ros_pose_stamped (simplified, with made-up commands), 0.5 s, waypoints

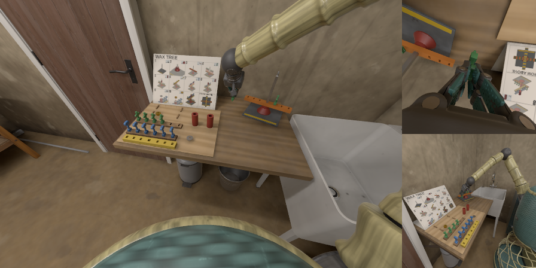R 796 -221 152, 57 -29 -77, 47 88 1, 7. Base. Camera 132 -5 478, 72 -4 -69, -6 -100 0
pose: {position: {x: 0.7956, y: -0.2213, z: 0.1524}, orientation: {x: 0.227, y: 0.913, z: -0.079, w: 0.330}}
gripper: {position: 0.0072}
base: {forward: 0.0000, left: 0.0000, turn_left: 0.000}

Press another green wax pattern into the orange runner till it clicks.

pose: {position: {x: 0.8171, y: -0.3416, z: 0.1528}, orientation: {x: 0.271, y: 0.900, z: -0.098, w: 0.328}}
gripper: {position: 0.0004}
